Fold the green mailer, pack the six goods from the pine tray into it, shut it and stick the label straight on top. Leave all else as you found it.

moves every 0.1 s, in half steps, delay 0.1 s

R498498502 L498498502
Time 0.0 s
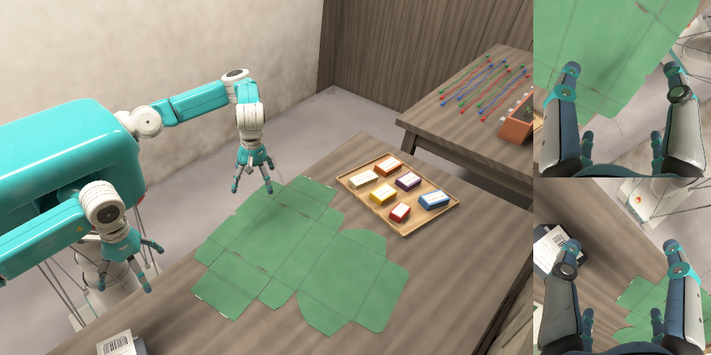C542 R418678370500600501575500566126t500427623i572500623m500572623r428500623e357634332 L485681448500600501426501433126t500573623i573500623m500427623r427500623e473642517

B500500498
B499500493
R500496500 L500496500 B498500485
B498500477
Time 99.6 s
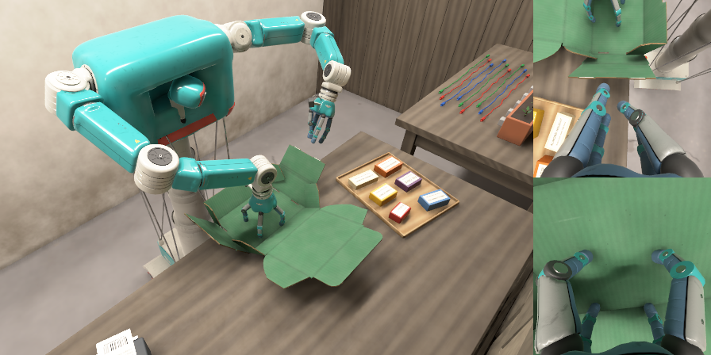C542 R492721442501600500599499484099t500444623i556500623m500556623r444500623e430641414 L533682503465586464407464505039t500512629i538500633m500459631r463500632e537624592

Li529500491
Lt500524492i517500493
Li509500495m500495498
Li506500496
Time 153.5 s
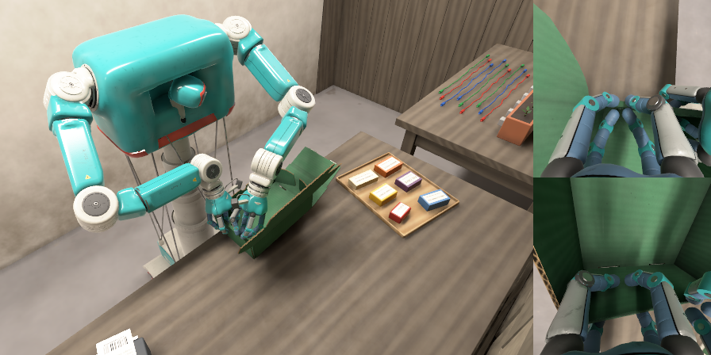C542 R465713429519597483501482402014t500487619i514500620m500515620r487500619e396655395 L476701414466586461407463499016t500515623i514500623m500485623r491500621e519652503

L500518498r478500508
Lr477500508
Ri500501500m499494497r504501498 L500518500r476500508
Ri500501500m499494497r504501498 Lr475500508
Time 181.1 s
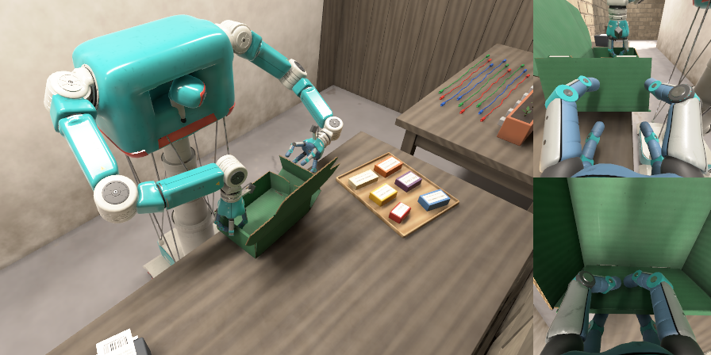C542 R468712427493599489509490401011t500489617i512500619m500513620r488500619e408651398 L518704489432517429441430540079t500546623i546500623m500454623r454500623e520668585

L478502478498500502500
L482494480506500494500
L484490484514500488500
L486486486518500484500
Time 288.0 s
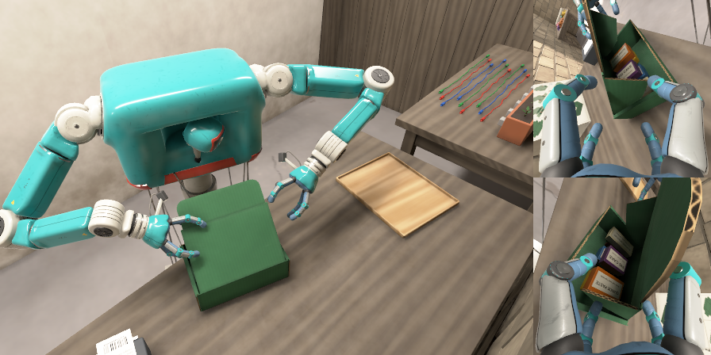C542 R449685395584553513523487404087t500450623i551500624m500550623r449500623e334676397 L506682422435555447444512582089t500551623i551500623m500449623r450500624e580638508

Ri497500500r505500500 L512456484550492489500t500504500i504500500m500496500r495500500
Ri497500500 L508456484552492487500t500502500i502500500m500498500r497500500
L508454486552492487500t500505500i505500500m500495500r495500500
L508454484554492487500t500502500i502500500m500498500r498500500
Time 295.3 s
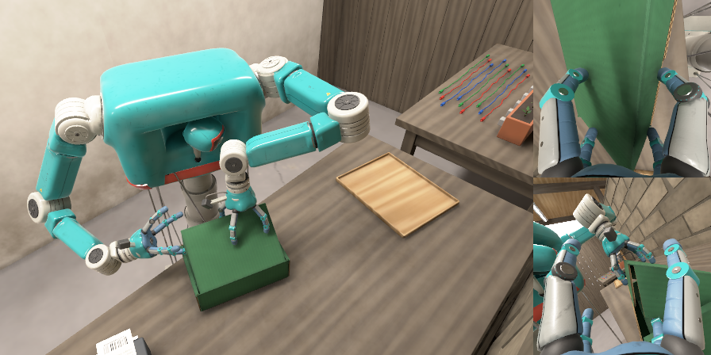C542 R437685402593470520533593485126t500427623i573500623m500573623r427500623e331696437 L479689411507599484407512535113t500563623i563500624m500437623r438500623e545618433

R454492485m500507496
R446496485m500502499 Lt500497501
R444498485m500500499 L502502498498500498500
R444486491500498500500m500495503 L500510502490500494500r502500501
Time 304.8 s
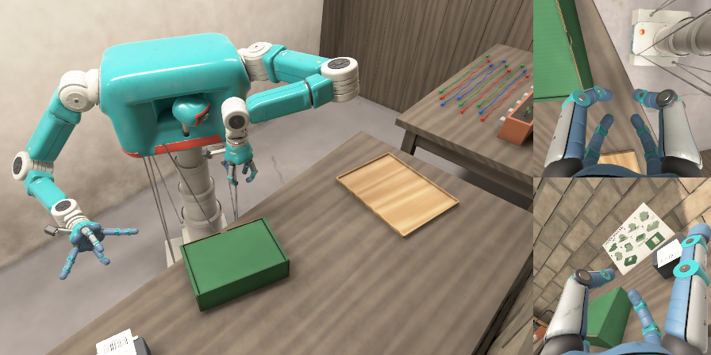C542 R395684379568494427504600495029t500478623i594500610m500521623r405500610e307687471 L475679449500600500411500545039t500527623i526500623m500474623r474500623e544612468

R515512402514540510500
R523510414510526506500
R527508430504512502500
R518506460
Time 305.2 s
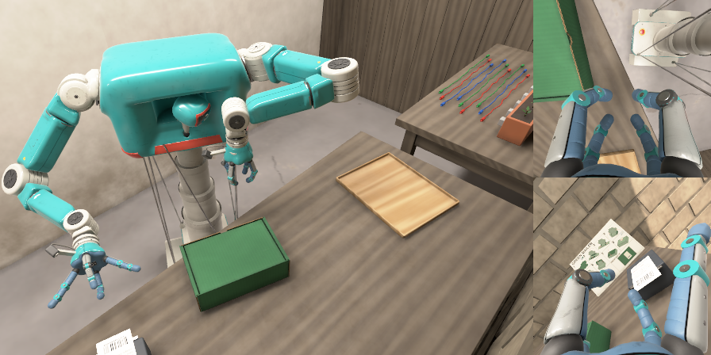C542 R399687358548503412498600503029t500478623i594500610m500521623r405500610e314682449 L475679449500600500411500545039t500527623i526500623m500474623r474500623e544612468

hold
R500496502
hold
hold
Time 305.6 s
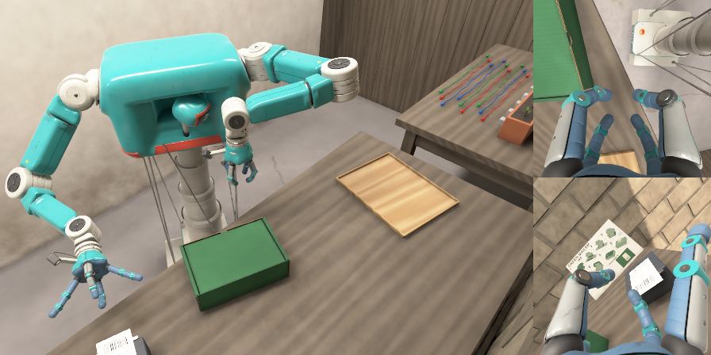C542 R401688355547503412498600503029t500478623i594500610m500521623r405500610e318682446 L475679449500600500411500545039t500527623i526500623m500474623r474500623e544612468

hold
hold
hold
hold
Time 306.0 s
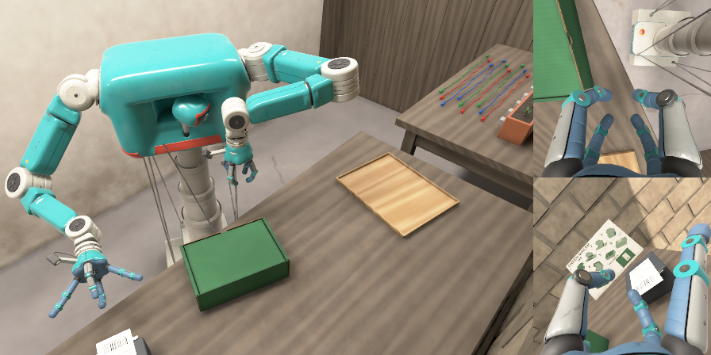C542 R401688355547503412498600503029t500478623i594500610m500521623r405500610e318682446 L475679449500600500411500545039t500527623i526500623m500474623r474500623e544612468

R504522492500502500500
R510548482
R512558478
R512556476
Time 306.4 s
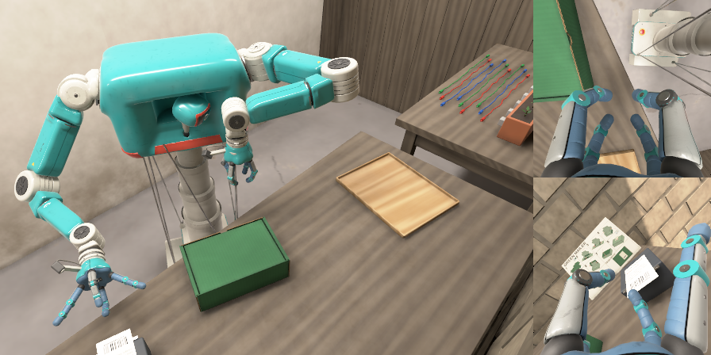C542 R402695352547503412498600503029t500478623i594500610m500521623r405500610e322686447 L475679449500600500411500545039t500527623i526500623m500474623r474500623e544612468

R512552474
R514544474
R514528474
R514510476
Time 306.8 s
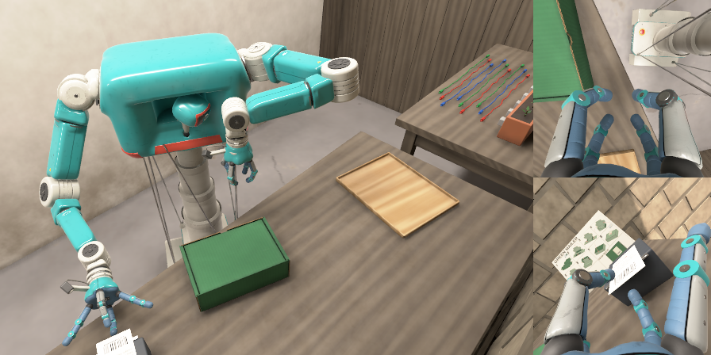C542 R405705347547504412498600503029t500478623i594500610m500521623r405500610e334694450 L475679449500600500411500545039t500527623i526500623m500474623r474500623e544612468

R512502476
R510500476
R508498486
hold
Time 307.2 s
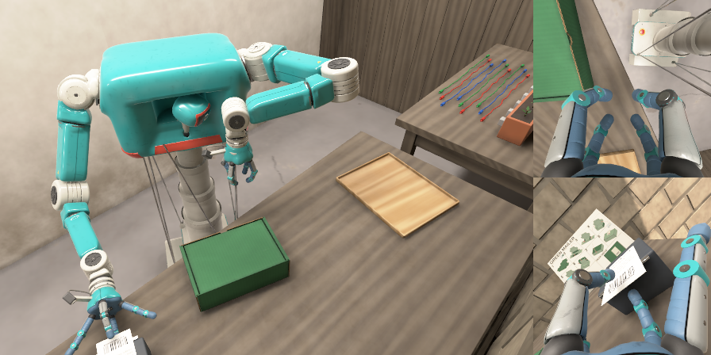C542 R408707342547504412498600503029t500478623i594500610m500521623r405500610e343695448 L475679449500600500411500545039t500527623i526500623m500474623r474500623e544612468

hold
Rt500504500i502500498m500496500r498500498
Rt500505500m500495500
Rt500505500m500495500
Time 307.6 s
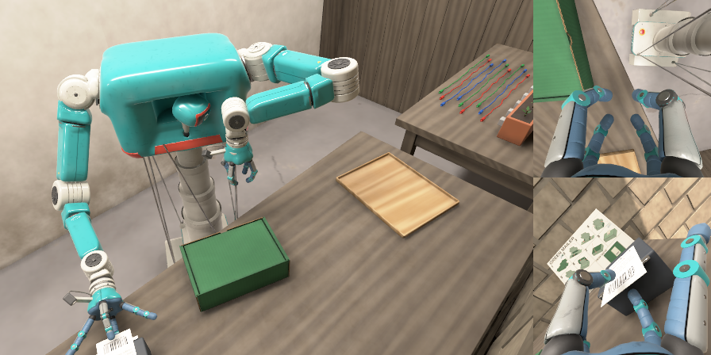C542 R408707341547504412498600503026t500480623i594500611m500519623r405500610e343695448 L475679449500600500411500545039t500527623i526500623m500474623r474500623e544612468

Rt500505500m500495500
Rt500505500m500495500r498500498
Rt500505500m500495500
Rt500505500m500495500
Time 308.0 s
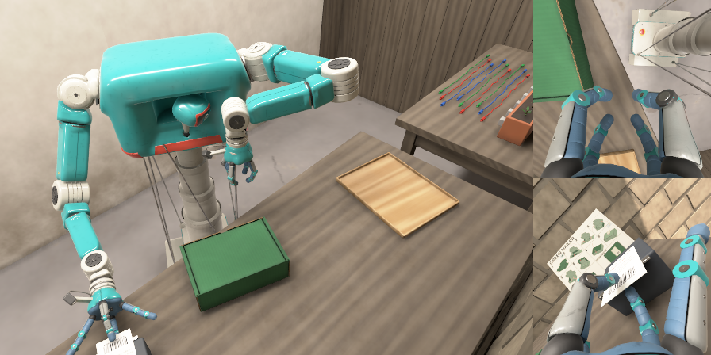C542 R408707341547504412498600503014t500487623i594500611m500514623r406500610e343695448 L475679449500600500411500545039t500527623i526500623m500474623r474500623e544612468

Rt500505500m500494500
Rt500505500m500494500
Rt500505500m500494500
Rt500505500m500494500
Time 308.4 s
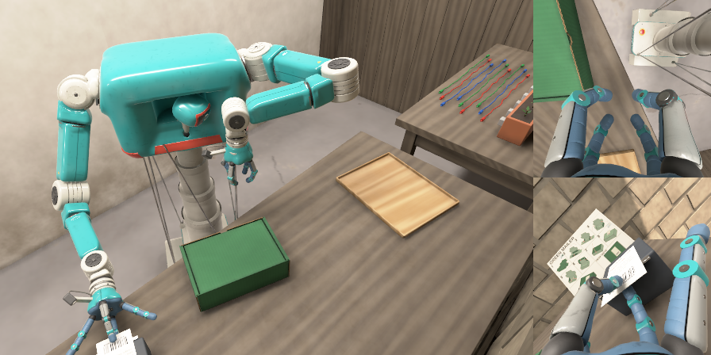C542 R408707341547504412498600503002t500492623i594500611m500508624r406500611e343695448 L475679449500600500411500545039t500527623i526500623m500474623r474500623e544612468

Rt500503498m500495497r498500498
Rt500509493i501500499m500487490r500500499
Rt500516488i498500501m500477481r502500502
Rt500520484i496500503m500473476r504500503
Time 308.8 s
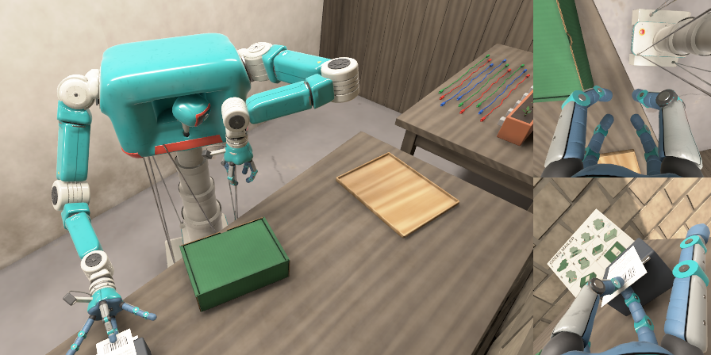C542 R408707341547504412498600503000t500494622i593500611m500504622r407500612e343695448 L475679449500600500411500545039t500527623i526500623m500474623r474500623e544612468

Ri495500504m500474478r505500503
Rt500519486i497500502r505500503
Ri498500501r506500504
Rr506500503
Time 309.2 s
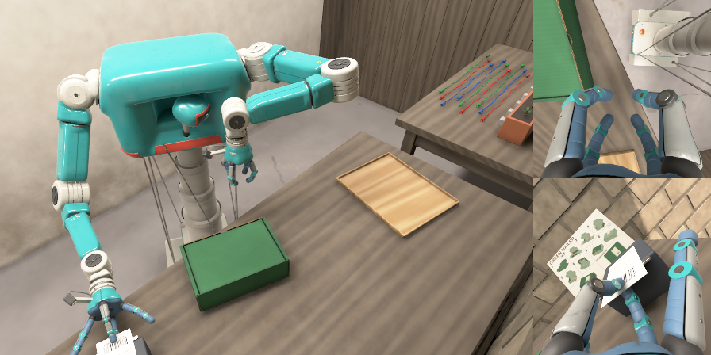C542 R408707341547504412498600503000t500496622i587500616m500503622r413500615e344695448 L475679449500600500411500545039t500527623i526500623m500474623r474500623e544612468

Ri497500502r506500503
Ri495500503r506500503
Rr505500503
hold
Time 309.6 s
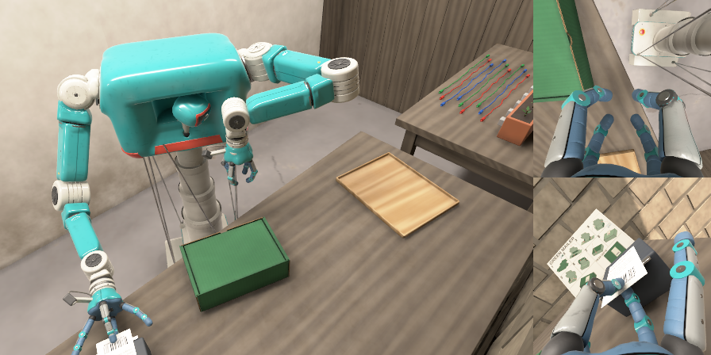C542 R408707341547504412498600503000t500496622i583500619m500503622r420500619e344695448 L475679449500600500411500545039t500527623i526500623m500474623r474500623e544612468

R498494504i498500501r504500502
R498482504
R498466504i498500501
R496456510
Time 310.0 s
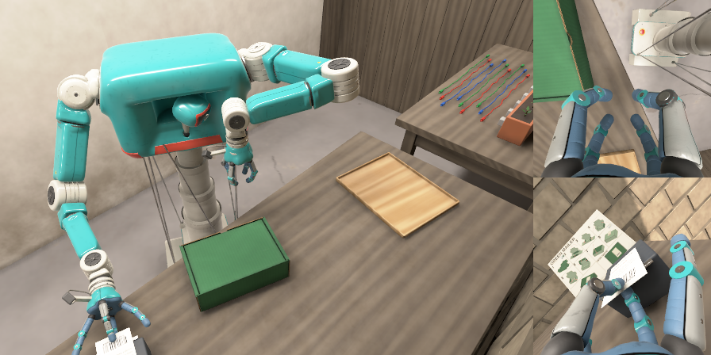C542 R408705341547504412498600503000t500496622i580500620m500503621r424500622e342694447 L475679449500600500411500545039t500527623i526500623m500474623r474500623e544612468

R494454516
R492452520
R490448524
R486436530
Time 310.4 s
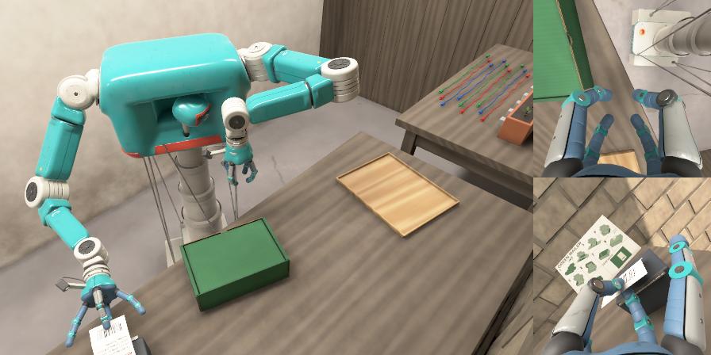C542 R407695344547504412498600503000t500496622i579500621m500503621r425500622e331687442 L475679449500600500411500545039t500527623i526500623m500474623r474500623e544612468

R490426538 L504496494
R513434554504500502500 L523494452500498500500
R541452566508502504500 L543494407500494500500
R565474573510502504500 L553492387498492500500
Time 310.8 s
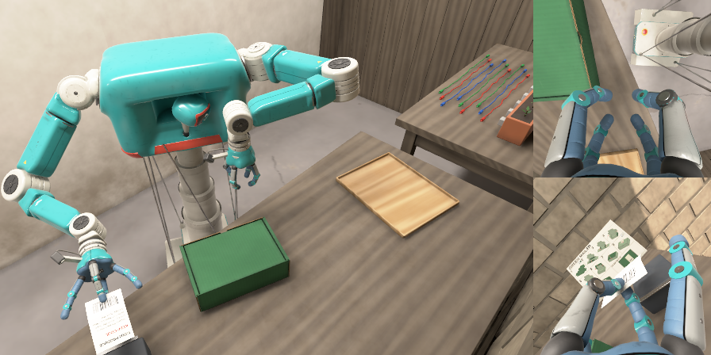C542 R406683352546505412498600504000t500496622i579500621m500503621r425500622e321679439 L477679445500600500410500544039t500527623i526500623m500474623r474500623e545612469

R577490573510502506500 L553492385498494500500
R581496573512502506500e558518483 L551490385498494500500
R583498573512502506500i498500501m500475479e570522485 L553490385498494500500
R583500573512502506500e580526489 L553492385498494500500
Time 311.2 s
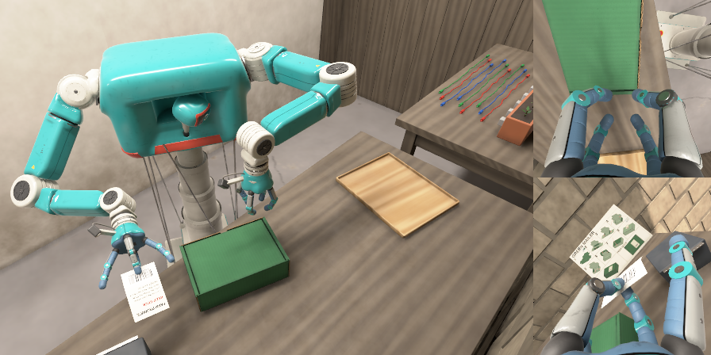C542 R424680369544516412493599514000t500496622i579500621m500503621r425500622e329680435 L489678416500600500408500539039t500527623i526500623m500474623r474500623e543615467

R583498573512502506500e586526495 L549492393498494500500
R583498573512502504500e592522499 L529492434
R583498573512502504500e598518503 L508494480
R583498575512504506500e602516509
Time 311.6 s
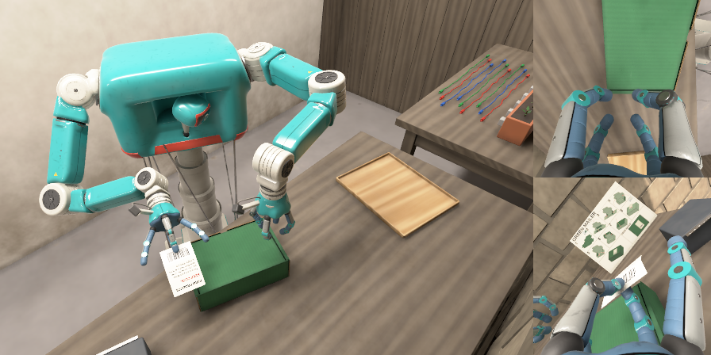C542 R443680385542525413489597523000t500496622i577500621m500503621r425500622e348685434 L497677398499600501407499536039t500527623i526500623m500474623r474500623e536617460

R581498573512502506500e606514519
R581498571512502506500e607524547
R577498567512502506500e605530569
R547498545e567520553
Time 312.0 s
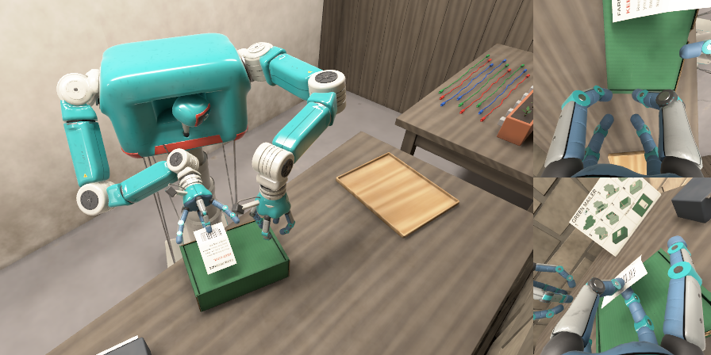C542 R459681399539534415486594531000t500496622i577500621m500503621r425500622e370690439 L497677398500600500407500536039t500527623i526500623m500474623r474500623e536617460

R514498516
R498498500500500500500
hold
hold
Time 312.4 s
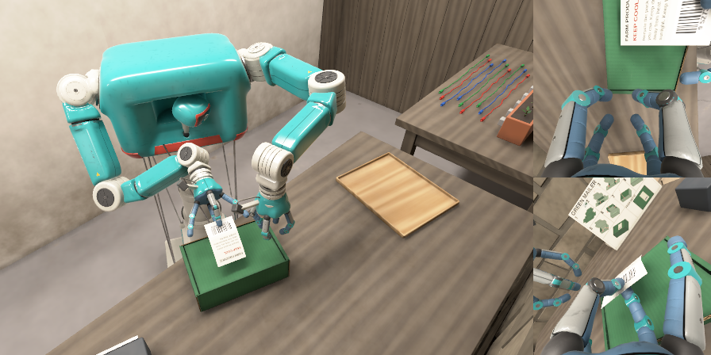C542 R465681405538538416484593534000t500496622i577500621m500503621r425500622e379692446 L497677398500600500407500536039t500527623i526500623m500474623r474500623e536617460

hold
hold
hold
hold
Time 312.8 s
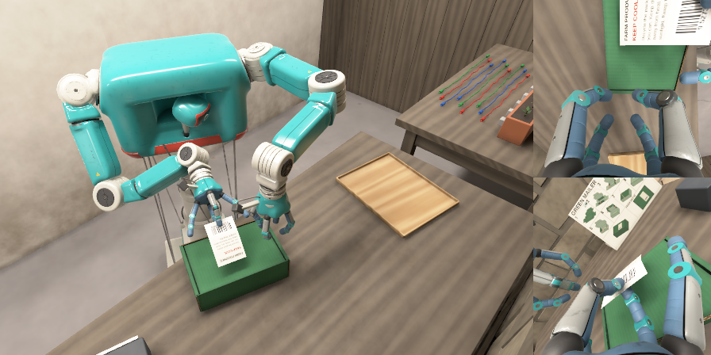C542 R465681405538538416484593534000t500496622i577500621m500503621r425500622e379692446 L497677398500600500407500536039t500527623i526500623m500474623r474500623e536617460

R504520500 L466510490
R506542496 L432522477
R504546496500502500500 L418528471
R502540502e490508510 L418526471
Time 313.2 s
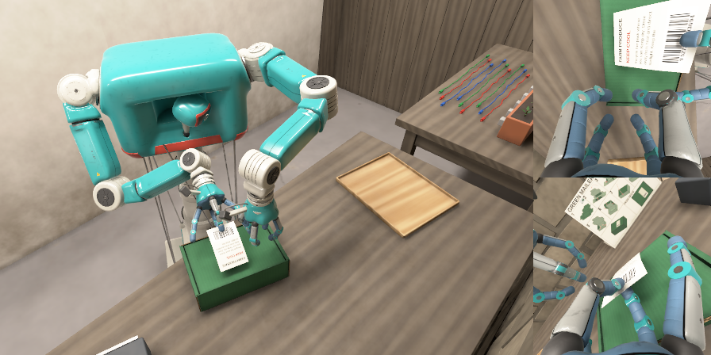C542 R466687404538538415484593534000t500496622i577500621m500503621r425500622e378693447 L488680395500600500407500536039t500527623i526500623m500474623r474500623e530619457

R500536512e486508510 L420528473
R494532516e484510512 L426524475
R492530516e486512512 L454514485
R494528514 L484506498
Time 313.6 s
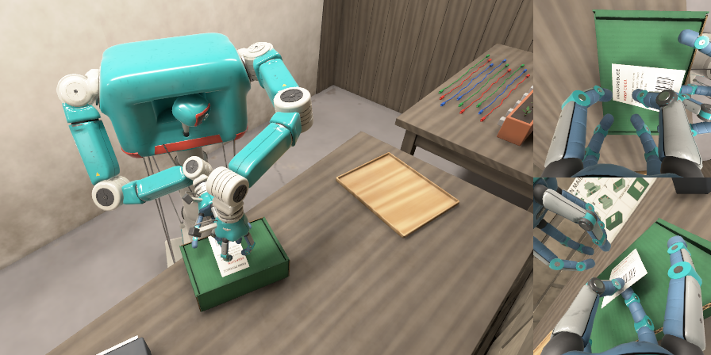C542 R466694406538537415485593534000t500496622i577500621m500503621r425500622e376695450 L473686389500600501407500536039t500527623i526500623m500474623r474500623e514623450

R498514508 L498520506
R498502504 L498542510
L494552512
L496550512
